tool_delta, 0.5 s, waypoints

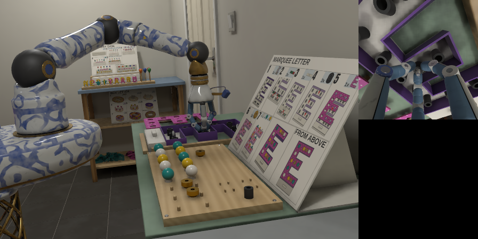R 60 289 1177, 1 100 0, -83 1 -56, 12, tips 0 -14 146, 12 7 145, -13 7 146. Base. Camera 304, -2 21 98, 100 7 0

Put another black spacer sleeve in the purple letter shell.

R500500495500500500506t500498500i503502500m497502500
